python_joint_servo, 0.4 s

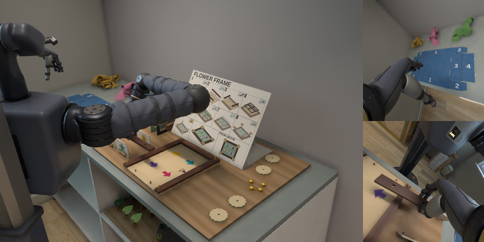R joints 92 55 -95 108 127 -87 -92, 388 -197 117, 0 0 -100, -79 61 0, 21, tips 15 29 124, 24 64 125, 6 65 125, -10 42 56, -22 42 51. L joints 90 43 -59 97 65 -97 45, 596 216 300, 0 0 -100, -100 0 0, 96, tips 15 12 123, 21 -106 124, 4 -106 125, -13 -107 122, -28 -104 102. Torso joints 624. Base. Camera -721 -634 748, 88 18 -44, 18 -98 -5
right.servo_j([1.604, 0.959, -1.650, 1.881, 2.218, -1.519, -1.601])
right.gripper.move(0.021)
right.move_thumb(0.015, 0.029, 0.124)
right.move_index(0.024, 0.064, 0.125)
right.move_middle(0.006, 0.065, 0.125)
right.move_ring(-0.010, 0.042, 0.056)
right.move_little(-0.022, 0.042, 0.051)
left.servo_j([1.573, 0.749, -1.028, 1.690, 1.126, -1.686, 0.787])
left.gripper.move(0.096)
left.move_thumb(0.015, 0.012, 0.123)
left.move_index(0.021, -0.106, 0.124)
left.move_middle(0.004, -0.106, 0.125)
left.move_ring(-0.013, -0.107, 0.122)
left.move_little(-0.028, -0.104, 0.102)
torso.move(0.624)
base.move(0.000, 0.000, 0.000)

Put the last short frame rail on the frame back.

right.servo_j([1.593, 1.261, -1.683, 2.179, 2.171, -1.490, -1.597])
right.gripper.move(0.006)
right.move_thumb(0.017, 0.048, 0.118)
right.move_index(0.023, 0.056, 0.123)
right.move_middle(0.006, 0.056, 0.122)
right.move_little(-0.022, 0.042, 0.050)
